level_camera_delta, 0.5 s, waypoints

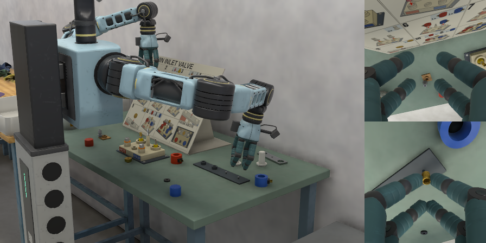R 169 523 1410, -24 97 -1, 2 0 -100, 6, tips 19 -10 130, 19 12 131, -19 8 131, -19 -5 131. L -132 321 1921, 0 100 0, 35 0 -94, 24, tips 19 20 131, 19 -20 131, -19 -19 131, -19 19 131. Base. Camera 1354, 0 27 96, 100 1 0

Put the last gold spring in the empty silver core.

R475479521500500500494t500504499i500494498m500495498r500506497 L500500500500500501501t500500501i500500500m500500500r500500500 B500500500
